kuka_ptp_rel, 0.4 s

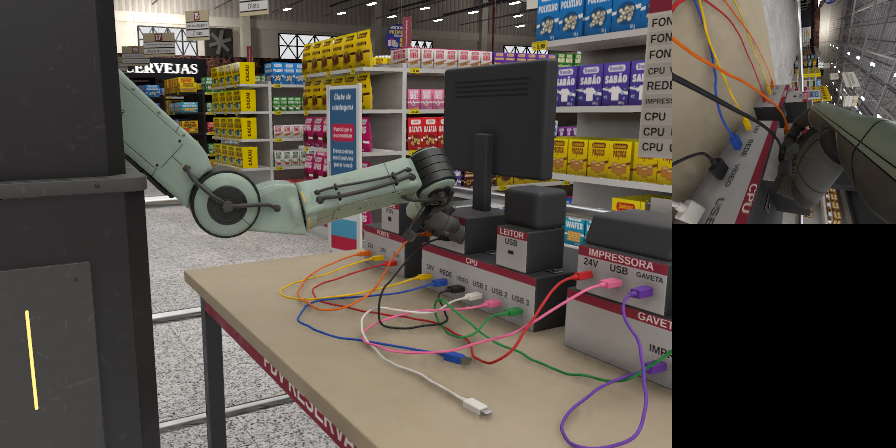R joints 100 38 64 55 -69 -120, 121 -765 131, 10 -74 -66, 99 1 14, 6, tips 19 37 128, 26 71 131, 8 54 75, -13 52 67. Torso joints 654. Base. Camera -869 -14 382, 88 -44 -18, -45 -89 -1

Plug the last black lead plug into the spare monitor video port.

PTP_REL {A1 0.01, A2 -1.12, A3 2.30, A4 -0.35, A5 -0.63, A6 0.96}
GRIP(7.3)
SET_thumb({thumb_x -2.5, thumb_y -21.6, thumb_z 9.9})
SET_index({index_x -2.2, index_y 23.3, index_z 14.6})
